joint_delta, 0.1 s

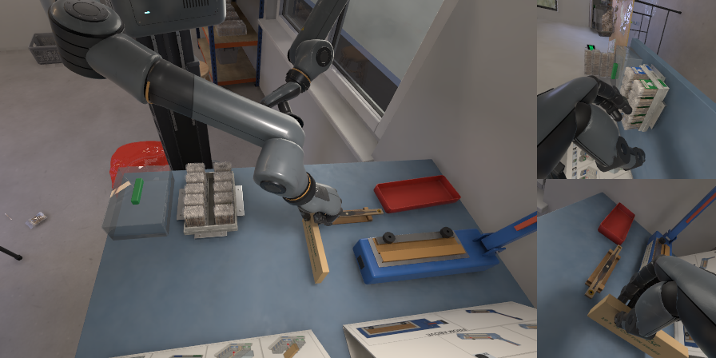R joints 78 19 -85 52 106 -38 -26, 688 64 102, 0 1 -100, 44 90 1, 9, tips 17 34 123, 25 59 125, 6 59 124, -13 40 59. L joints 88 80 -125 131 36 6 -24, 463 93 153, 58 -28 -76, 43 90 0, 52, tips 17 -13 123, 27 -81 125, 6 -81 124, -13 -40 67. Torso joints 774. Camera 869 -224 617, -49 39 -78, 53 84 8

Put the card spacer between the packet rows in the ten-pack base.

R529594469653471520591491t502517494i499490496m500493497r500500499 L499501502502500498500499t500500500i500500500m500500500r500500500
